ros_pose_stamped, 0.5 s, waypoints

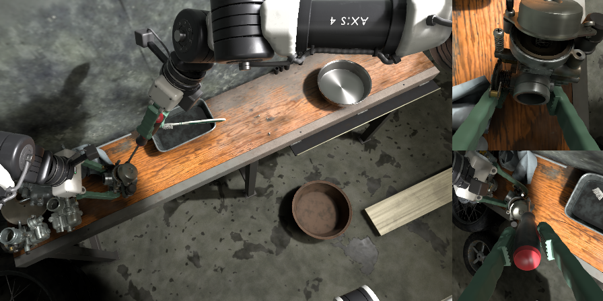R 755 149 237, 9 55 -83, 56 -72 -41, 26. L 762 322 27, -8 -34 -94, -98 22 0, 42. Camera 421 102 805, 35 -11 -93, -42 -91 -5
right_pose: {position: {x: 0.7548, y: 0.1488, z: 0.2373}, orientation: {x: -0.918, y: -0.269, z: -0.126, w: 0.263}}
right_gripper: {position: 0.0258}
left_pose: {position: {x: 0.7624, y: 0.3220, z: 0.0267}, orientation: {x: 0.615, y: -0.768, z: 0.109, w: 0.138}}
left_gripper: {position: 0.0424}

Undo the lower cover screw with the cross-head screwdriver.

right_pose: {position: {x: 0.7558, y: 0.1483, z: 0.2318}, orientation: {x: -0.685, y: -0.668, z: -0.236, w: 0.171}}
right_gripper: {position: 0.0003}
left_pose: {position: {x: 0.7624, y: 0.3219, z: 0.0227}, orientation: {x: 0.614, y: -0.769, z: 0.109, w: 0.140}}
left_gripper: {position: 0.0333}
